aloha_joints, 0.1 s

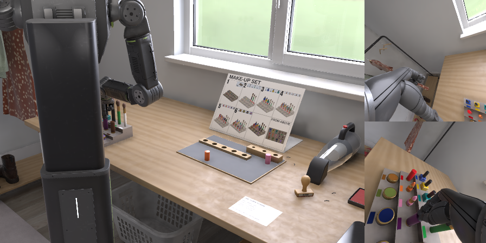R joints 2 13 -39 96 -14 -60 44, 436 -75 864, 0 0 -100, 100 4 0, 0, tips 12 36 105, 20 42 106, 5 43 105, -9 34 54, -18 33 48. L joints 130 25 -112 102 88 -68 77, 544 31 1351, 0 0 -100, -100 0 0, 81, tips 13 10 103, 18 -89 104, 3 -90 105, -11 -90 102, -24 -88 86. Torso joints 918. Base. Camera -1330 -223 1511, 92 -12 -36, -13 -99 0
[2.277, 0.434, -1.960, 1.779, 1.542, -1.195, 1.345, 1.00, 0.013, 0.010, 0.103, 0.018, -0.089, 0.104, 0.003, -0.090, 0.105, -0.011, -0.090, 0.102, -0.024, -0.088, 0.086, 0.032, 0.227, -0.682, 1.670, -0.247, -1.050, 0.766, 0.00, 0.012, 0.036, 0.105, 0.020, 0.042, 0.106, 0.005, 0.043, 0.105, -0.009, 0.034, 0.054, -0.018, 0.033, 0.048, 0.918, 0.000, 0.000, 0.000]

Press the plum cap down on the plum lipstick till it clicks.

[2.275, 0.432, -1.960, 1.772, 1.544, -1.195, 1.340, 1.00, 0.013, 0.010, 0.103, 0.018, -0.089, 0.104, 0.003, -0.090, 0.105, -0.011, -0.090, 0.102, -0.024, -0.088, 0.086, 0.032, 0.228, -0.681, 1.669, -0.245, -1.054, 0.764, 0.00, 0.013, 0.042, 0.103, 0.019, 0.039, 0.105, 0.005, 0.041, 0.104, -0.009, 0.034, 0.053, -0.018, 0.034, 0.047, 0.917, 0.000, 0.000, 0.000]
